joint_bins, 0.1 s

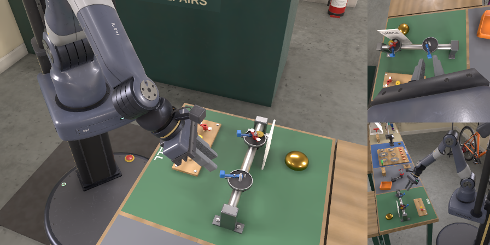R joints -7 31 102 -117 -35 -100, 537 173 966, 34 55 -76, 84 -54 -1, 23. Torso joints 513. Base. Camera 951 -97 1537, -65 33 -68, 47 88 -3

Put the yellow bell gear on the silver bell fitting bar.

128 124 132 128 124 125 92 128 128 128 128
